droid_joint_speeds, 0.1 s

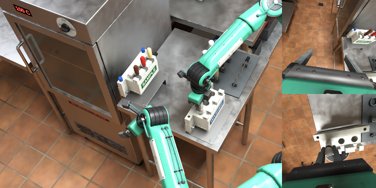R joints 117 -6 -111 84 -59 72 -109, 514 157 1021, 1 0 -100, 14 -99 0, 25. L joints 116 75 -93 110 80 -75 36, 611 443 1166, 64 0 -77, 0 -100 0, 110. Torso joints 601. Camera -56 895 2398, 47 -37 -80, -75 -64 -15

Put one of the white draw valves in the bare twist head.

[-0.11, -0.04, -0.13, 0.03, -0.08, -0.17, 0.04, 0.99, 0.01, 0.00, 0.00, 0.00, 0.00, -0.01, 0.00, 0.00, -0.002]
